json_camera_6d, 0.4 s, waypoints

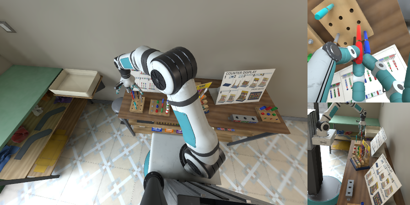R -178 -97 802, -1 51 86, 2 -86 51, 7, tips 0 -11 146, 93 -30 143, 7 9 146, -7 9 146, -93 -30 143. Base. Camera 843, 0 -51 -86
{"arm": {"position": [-0.178, -0.097, 0.802], "rotation": [-1.000, -0.021, 0.006, 0.021, -0.859, 0.512], "gripper": 0.007, "thumb": [0.000, -0.011, 0.146], "index": [0.093, -0.030, 0.143], "middle": [0.007, 0.009, 0.146], "ring": [-0.007, 0.009, 0.146], "little": [-0.093, -0.030, 0.143]}, "base": [0.000, 0.000, 0.000]}

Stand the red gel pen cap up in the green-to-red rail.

{"arm": {"position": [-0.146, -0.126, 0.730], "rotation": [-1.000, -0.013, 0.002, 0.012, -0.858, 0.513], "gripper": 0.000, "thumb": [0.000, -0.001, 0.141], "index": [0.089, -0.029, 0.145], "middle": [0.002, 0.002, 0.142], "ring": [-0.001, 0.002, 0.142], "little": [-0.091, -0.030, 0.144]}, "base": [0.000, 0.000, 0.000]}
